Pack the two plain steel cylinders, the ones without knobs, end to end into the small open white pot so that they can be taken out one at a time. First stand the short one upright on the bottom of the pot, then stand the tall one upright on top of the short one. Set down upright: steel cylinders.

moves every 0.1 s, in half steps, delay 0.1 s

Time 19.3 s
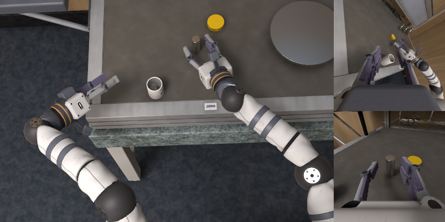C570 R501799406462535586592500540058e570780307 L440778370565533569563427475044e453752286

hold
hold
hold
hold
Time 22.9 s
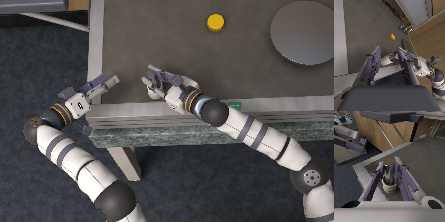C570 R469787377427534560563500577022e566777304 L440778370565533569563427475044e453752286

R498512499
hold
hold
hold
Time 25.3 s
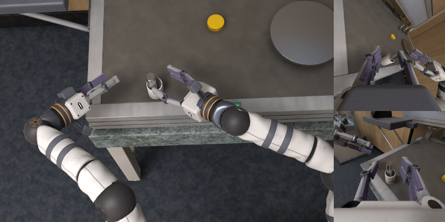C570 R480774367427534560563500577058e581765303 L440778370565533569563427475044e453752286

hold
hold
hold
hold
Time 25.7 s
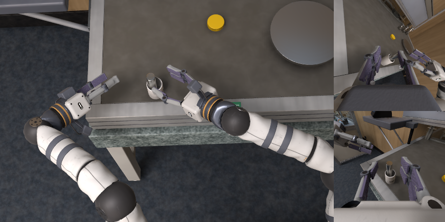C570 R480774367427534560563500577058e581765303 L440778370565533569563427475044e453752286

hold
hold
hold
hold
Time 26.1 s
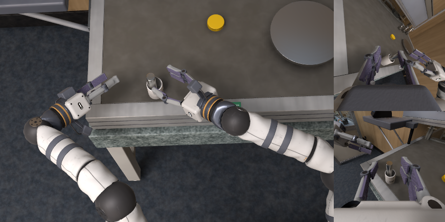C570 R480774367427534560563500577058e581765303 L440778370565533569563427475044e453752286

hold
hold
hold
hold
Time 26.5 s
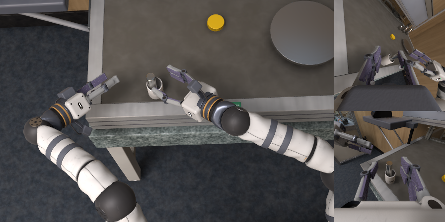C570 R480774367427534560563500577058e581765303 L440778370565533569563427475044e453752286

done
